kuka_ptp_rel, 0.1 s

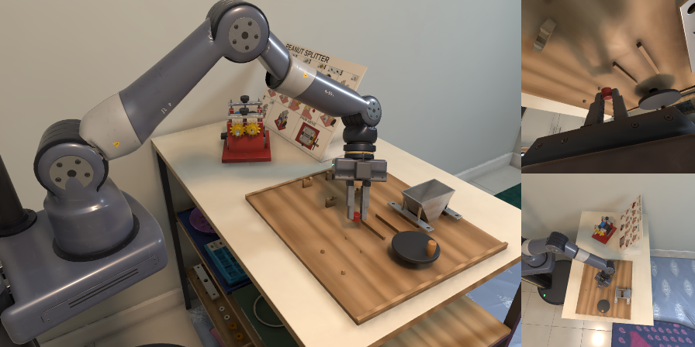R joints 21 64 57 -28 77 -59, 523 -284 902, -39 -35 -85, 75 -66 -7, 17. Torso joints 550. Base. Camera -72 -687 1423, 54 67 -51, 76 -65 -3

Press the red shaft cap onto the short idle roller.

PTP_REL {A1 0.37, A2 -1.65, A3 1.39, A4 6.60, A5 -0.15, A6 -5.18}
GRIP(0.3)
